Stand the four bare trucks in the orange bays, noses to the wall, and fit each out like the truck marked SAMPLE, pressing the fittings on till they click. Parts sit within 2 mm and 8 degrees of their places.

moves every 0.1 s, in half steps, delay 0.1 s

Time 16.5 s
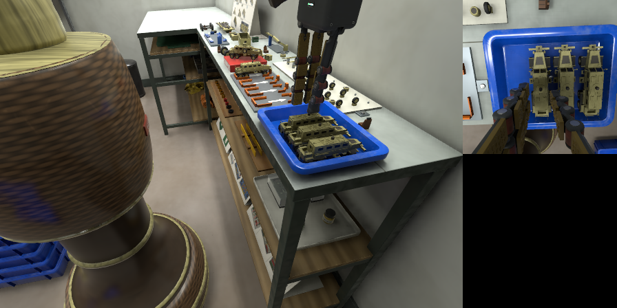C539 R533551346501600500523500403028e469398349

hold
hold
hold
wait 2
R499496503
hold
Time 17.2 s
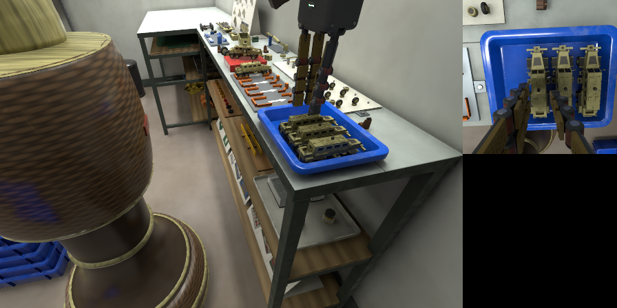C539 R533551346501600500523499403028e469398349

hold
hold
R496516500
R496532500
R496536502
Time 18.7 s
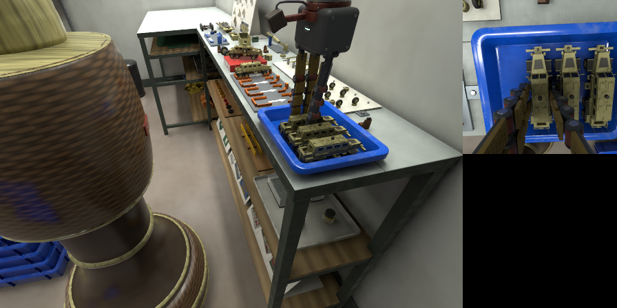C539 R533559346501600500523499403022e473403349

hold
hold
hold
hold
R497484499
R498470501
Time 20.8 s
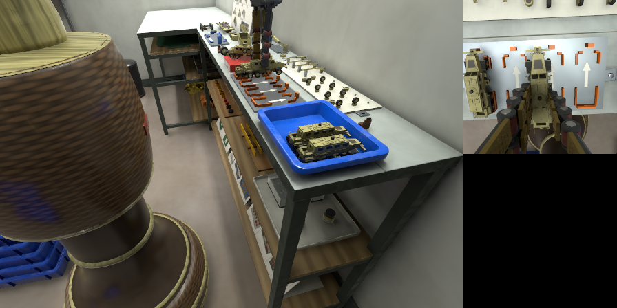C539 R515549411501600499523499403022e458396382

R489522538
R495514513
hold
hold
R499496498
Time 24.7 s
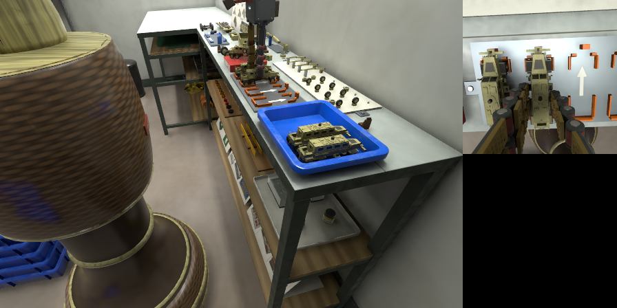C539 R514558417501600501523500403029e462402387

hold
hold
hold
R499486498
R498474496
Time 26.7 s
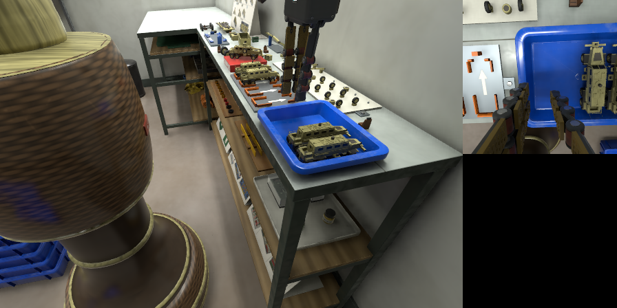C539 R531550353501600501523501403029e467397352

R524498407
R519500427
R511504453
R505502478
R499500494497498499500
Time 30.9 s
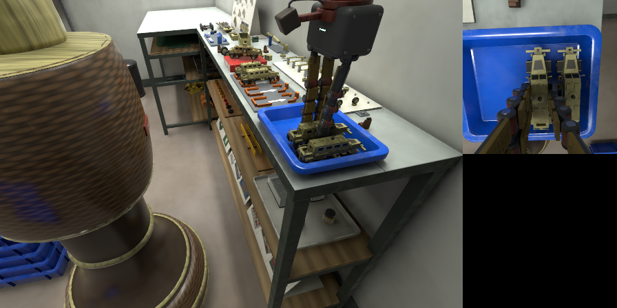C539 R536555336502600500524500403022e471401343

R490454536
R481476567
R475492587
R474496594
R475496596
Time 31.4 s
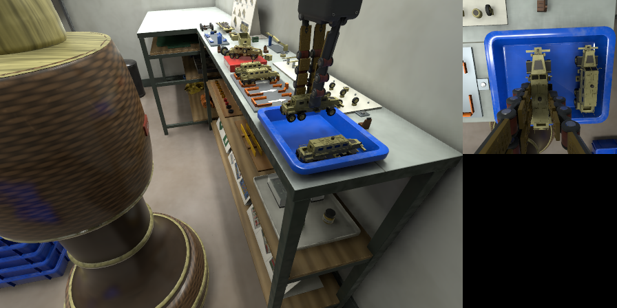C539 R532548351501600499524499403022e465396353

R473496597
R471496598
R473496597
R472498595
R472500595
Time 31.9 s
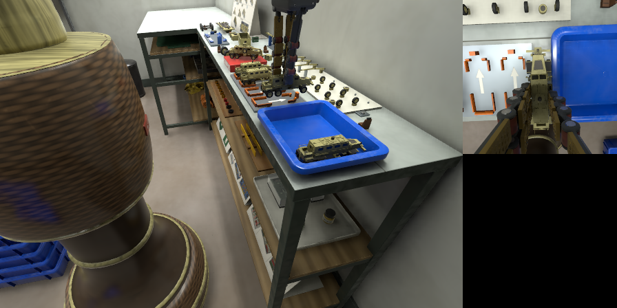C539 R525548375502600499524499403022e462395364

R473504592
R476510584
R484518559
R491522533
R496514511
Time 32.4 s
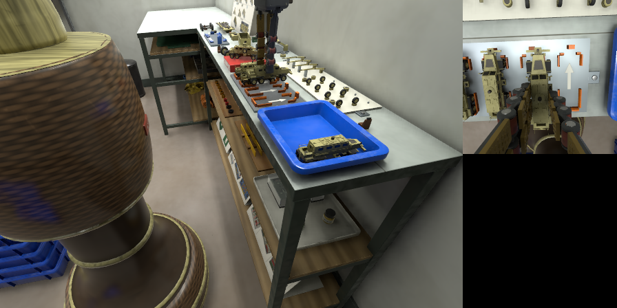C539 R519551399501600499524499403022e460396376

R498502501
hold
hold
hold
hold
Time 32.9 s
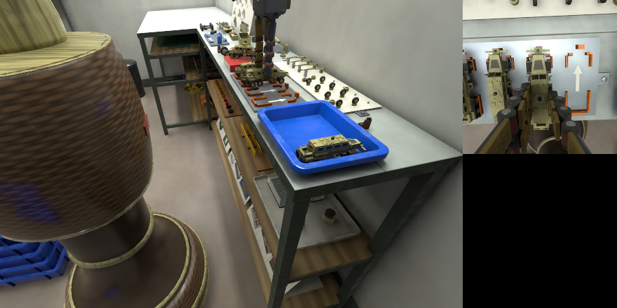C539 R518553401501600500524500403022e461398377

R500498496
hold
hold
hold
R498506496
R498516496
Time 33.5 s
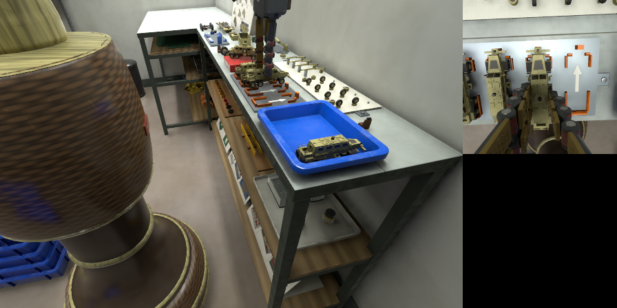C539 R519553400501600500524500403022e462398377

R498518496
R499514498
R497510499
R496508497
hold
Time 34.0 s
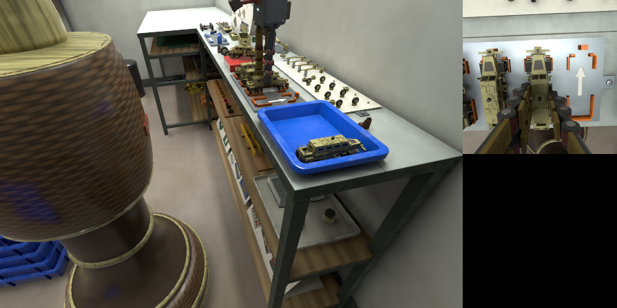C539 R518558400501600500524500403022e464401378

hold
R499498498500500500510
R499498498500500500507
hold
hold
hold
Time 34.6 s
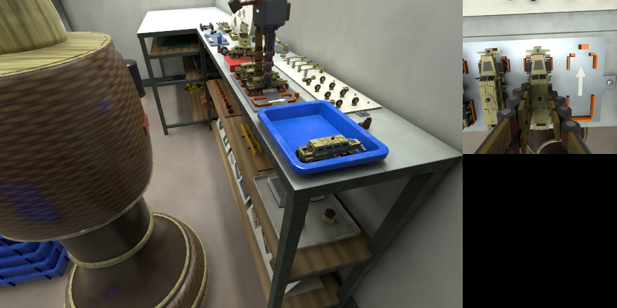C539 R518558400501600500524500403026e465401378

hold
hold
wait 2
R499486498
R498476496
R498466496
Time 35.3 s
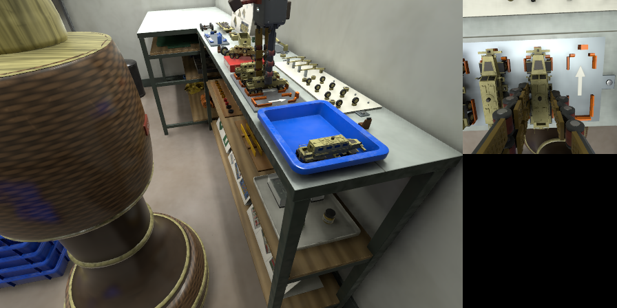C539 R519557400501600500524500403029e464401378

R498464492
R508470465
R514482436
R520490415
R522494407
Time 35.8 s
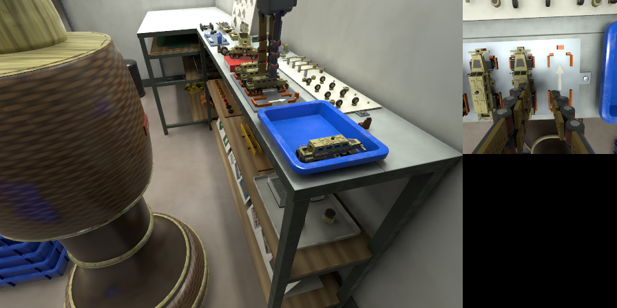C539 R521550388501600501524500403029e462396370

R521498404
R521498404
R523498403
R524496402
R524496400
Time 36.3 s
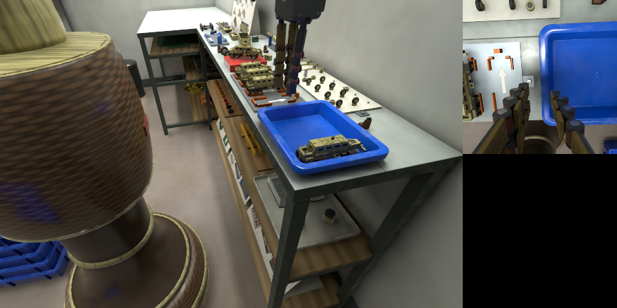C539 R528550362501600501524501403029e465397356

R523496403
R521498404
R521498404
R522498406
R521498413
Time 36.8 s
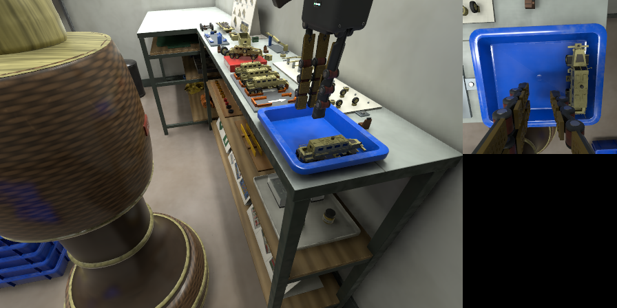C539 R535550335501600501524501403029e469399343

R515498433
R510498455
R503498479
hold
hold
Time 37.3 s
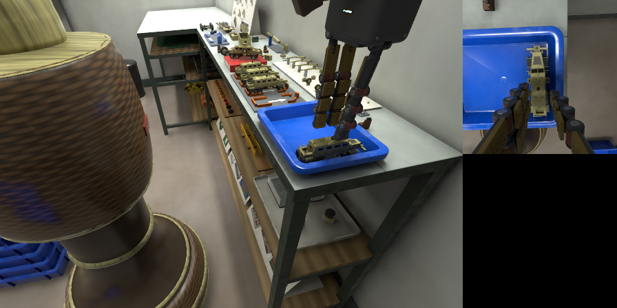C539 R538551324501600500524500403029e470401338

hold
hold
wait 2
R497496504
hold
hold
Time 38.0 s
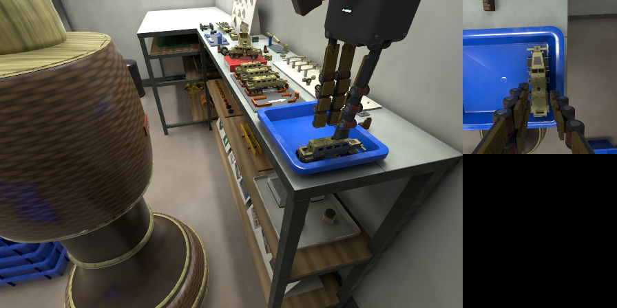C539 R537551325501600500524500403029e470401338

hold
R499514503
R499532503
R496536502
R496526502
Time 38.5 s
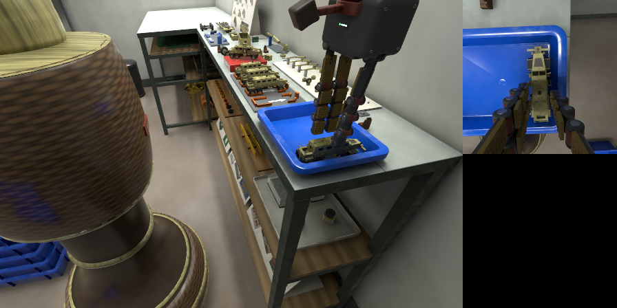C539 R538556325501600500524500403029e473404337

R496512502
hold
hold
R498496501499500498489
R498498501
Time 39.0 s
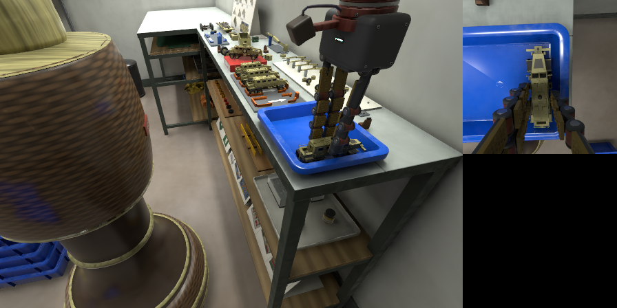C539 R537558325501600500524500403029e474405337

R498498501500500500500
hold
hold
hold
hold
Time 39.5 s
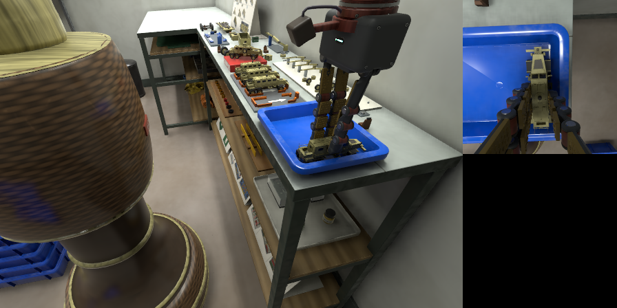C539 R538558325502600500524499403021e474405337

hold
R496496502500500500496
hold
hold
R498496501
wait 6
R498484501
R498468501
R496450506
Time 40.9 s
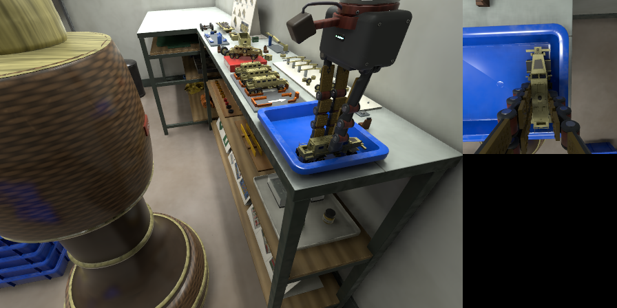C539 R538556325502600500524500403021e473404338

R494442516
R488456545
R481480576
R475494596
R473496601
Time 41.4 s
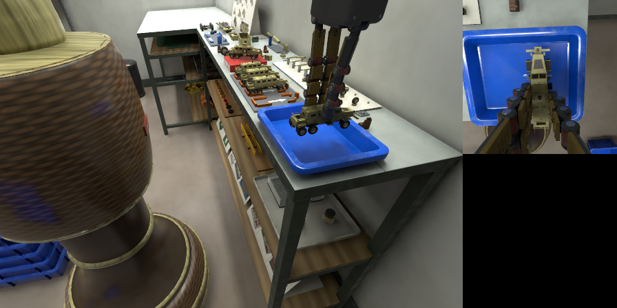C539 R534547340502600499524499403021e466397346

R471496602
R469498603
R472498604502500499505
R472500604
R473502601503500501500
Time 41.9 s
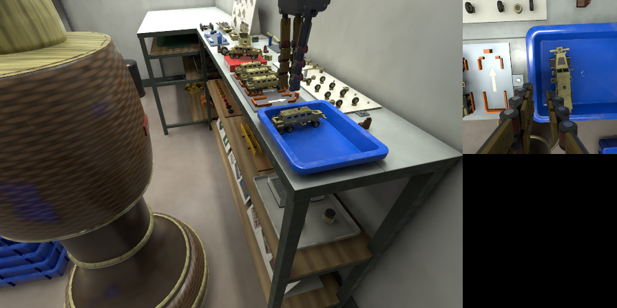C539 R527548365502600499523498403017e463395357

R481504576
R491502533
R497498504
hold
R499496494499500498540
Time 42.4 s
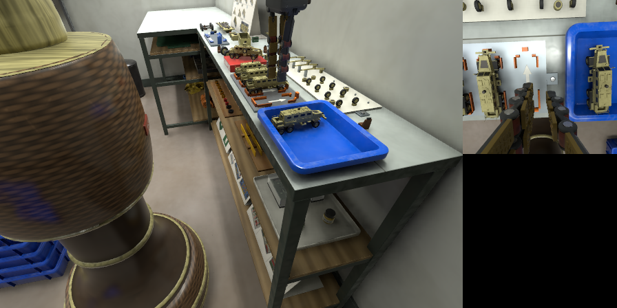C539 R524548378502600500523499403017e461395365

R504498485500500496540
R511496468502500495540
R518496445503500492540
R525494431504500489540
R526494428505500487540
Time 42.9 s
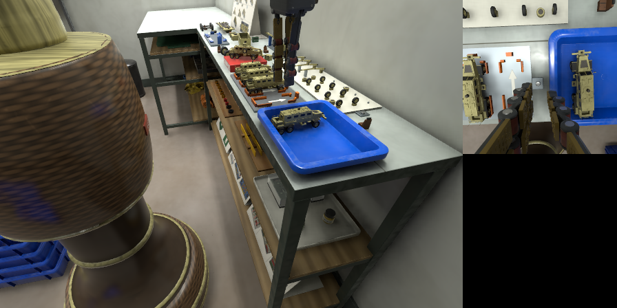C539 R528548368508600502523500403027e461394359

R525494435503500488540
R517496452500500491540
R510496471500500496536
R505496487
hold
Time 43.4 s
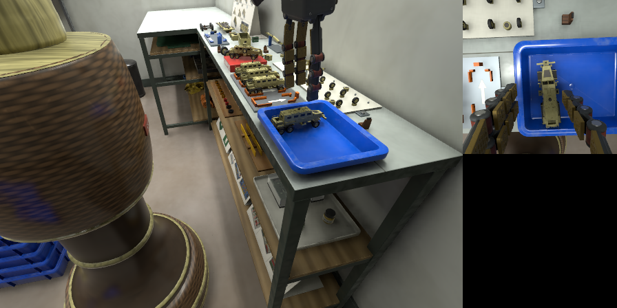C539 R532548356514599504523500403071e461394353

R498496501499500498500
hold
hold
hold
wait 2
R497498499
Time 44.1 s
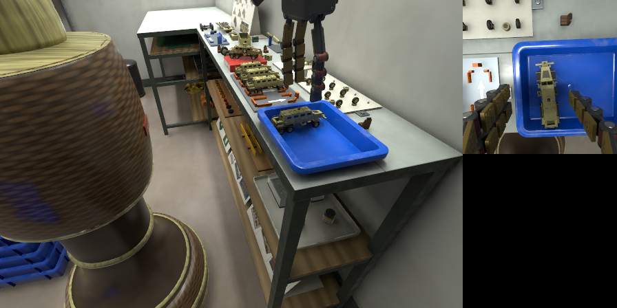C539 R532548357515599503523500403080e461394353

R496498497
hold
R499496498
hold
R500496500500500500460
R497484499500500500460
R496468497501500502460
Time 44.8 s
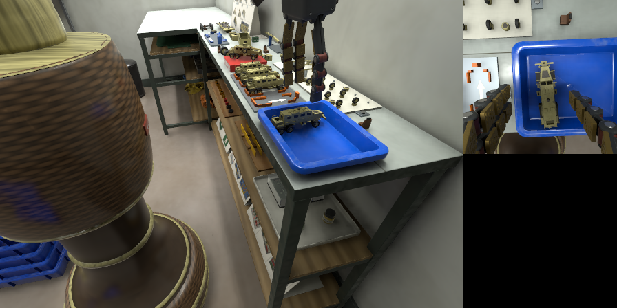C539 R532547356515599503523500403080e460394353

R493458490499496507500
R488458484496492515460
R486494480495492518460
R487540482496494515464
R490560487496496511500
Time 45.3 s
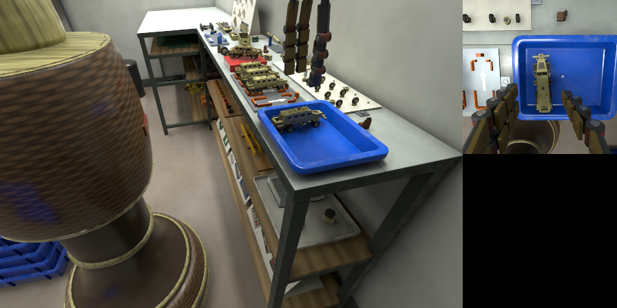C539 R530542353505600501528500404051e462394352

R497546495
R496522500
hold
hold
hold
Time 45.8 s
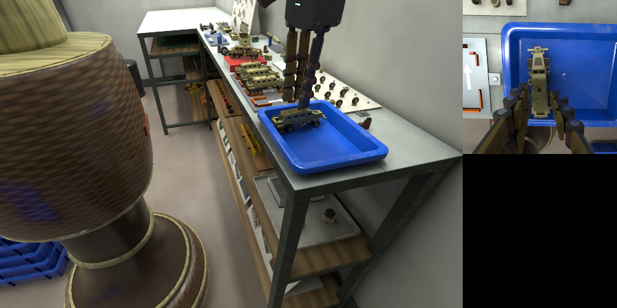C539 R529551352502600500529499404028e466397352

R500516500
R500534500
R499538498501500502500
R499526498
R497512499
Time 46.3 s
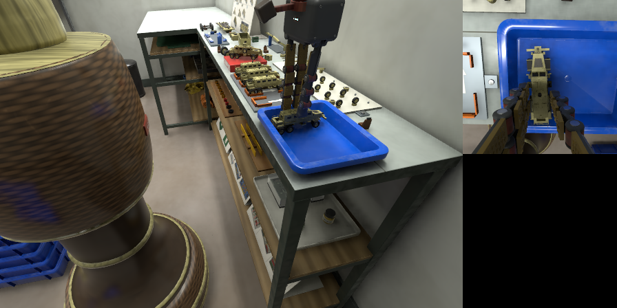C539 R530558352501600500529500404028e471402352

hold
hold
R498496501499500498489
hold
R497498499500500500500
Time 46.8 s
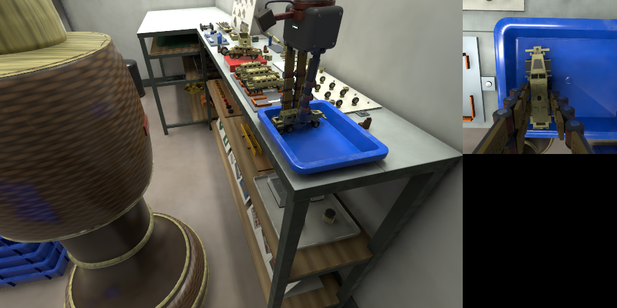C539 R530559352502600500529500404028e471402352

hold
hold
hold
R498496501
hold
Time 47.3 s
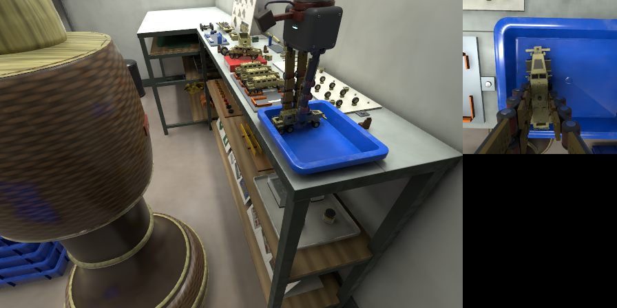C539 R530559352501600500529500404022e471402352

hold
hold
R499486498
R499472498
R498454501
R497446508
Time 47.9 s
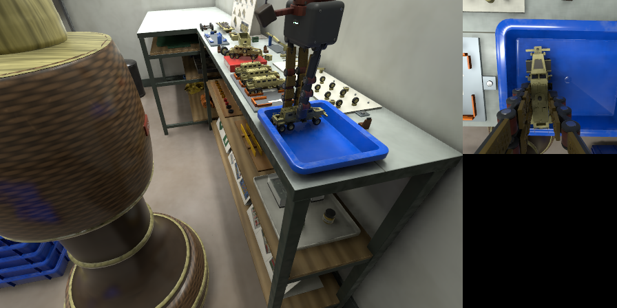C539 R530555352501600500529500404022e468399352

R492456535500502500500
R484476565501504502500
R479490585501504502500
R478498593500504500500
R478504593500506500500
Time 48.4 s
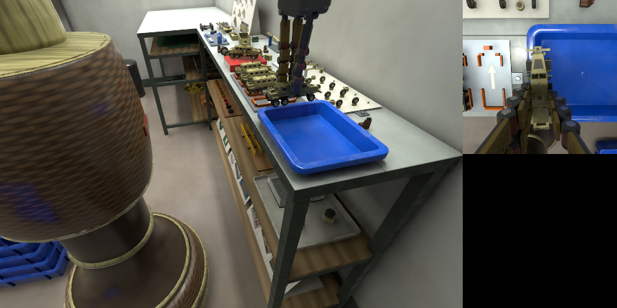C539 R526548367501600500527499404022e462395361

R479508585
R484518561503504501500
R490522531
R496516511
hold
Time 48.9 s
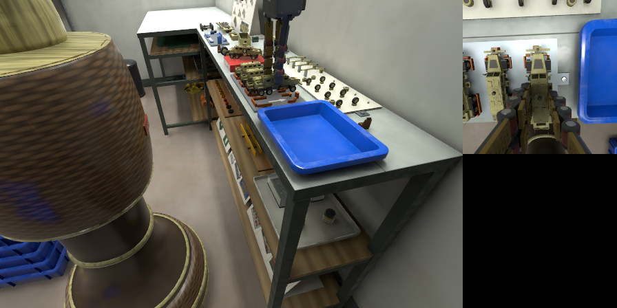C539 R522553384500600500523500403022e464398368

hold
hold
R496506497
R498516496
R499518498501500497500
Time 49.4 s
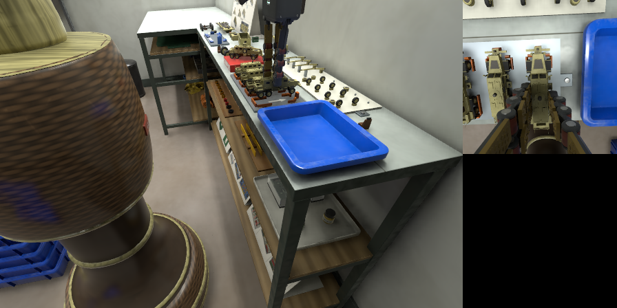C539 R522554384500600500523500403022e465399369

R499514498
R496510497
R496508497
hold
hold
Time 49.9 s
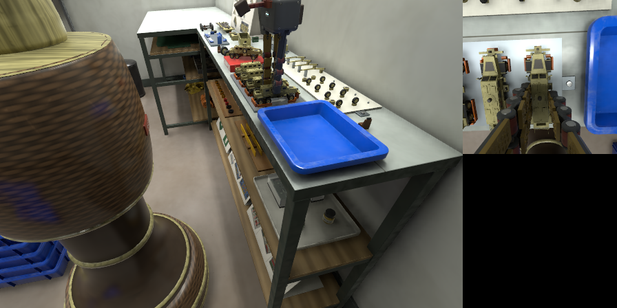C539 R522558384502600500523500403022e466401369

R499498498
hold
R499498498500500500510
R499498498500500500507
hold
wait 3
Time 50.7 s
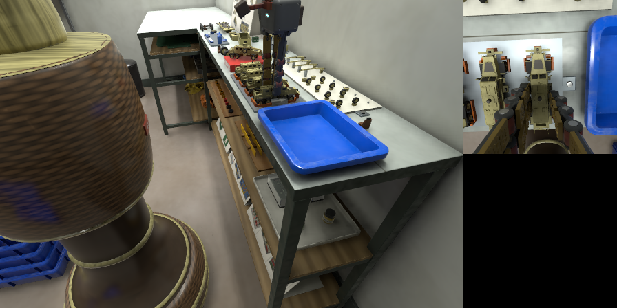C539 R522559384502600500523500403029e466401369

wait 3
R499496498
hold
hold
R498496496
hold
hold
R499496498
R499494498
R499486498
R498476496
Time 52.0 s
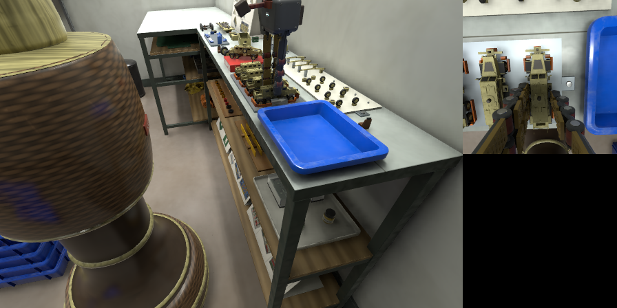C539 R522558384502600500523500403029e466400369

R498466496
R501462497498496501492
R512470497494488505500
R520484495486480509500
R523494493483476510500
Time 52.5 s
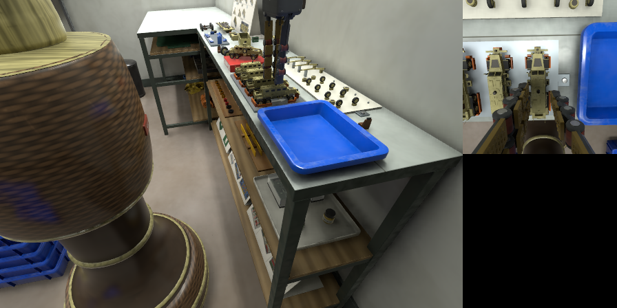C539 R524550383499600497529497404029e464398369

R527496492481474511500
R527496492481472511500
R525498492481472511500
R525498492481472511500
R525498492481472511500
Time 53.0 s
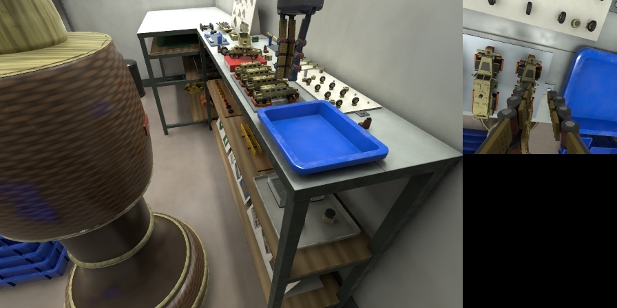C539 R531550382492597478553486417021e472405376

R525498492481472511500
R525498492481472511500
R523500492481472511500
R523498493480470509500
R523500493480470509500
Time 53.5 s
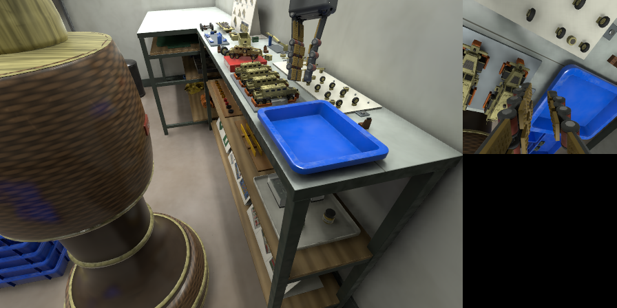C539 R538551381490590458575480437021e478413383

R525500492481472511500
R524500491481472511500
R524498491483472510500
R523498492483472510500
R523498492481472511500
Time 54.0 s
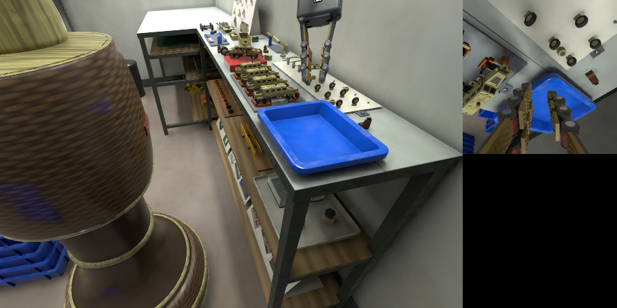C539 R546551379494580440591480464021e483421390

R523500492480472509500
R523500492480472509500
R523500492481470511500
R523498492481470511500
R522500490481472511500
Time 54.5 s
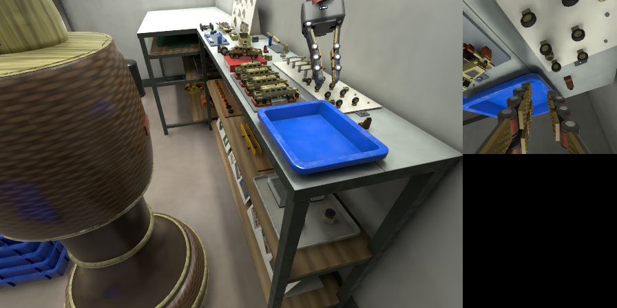C539 R552552377504568426599486493021e485429396

R523500492481472511500
R522502490481472511500
R520506491484474508500
R514516491487480506500
R506522495493488503500
